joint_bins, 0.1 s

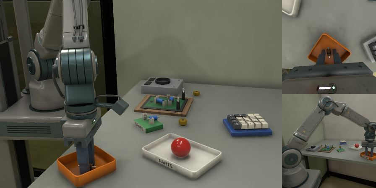R joints 44 38 -26 90 20 56 -72, 328 -493 16, 1 0 -100, -7 -100 0, 25. Torso joints 335. Camera 512 -1092 396, -9 94 -33, 100 9 -3

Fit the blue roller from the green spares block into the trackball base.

128 127 128 128 127 129 128 57 128
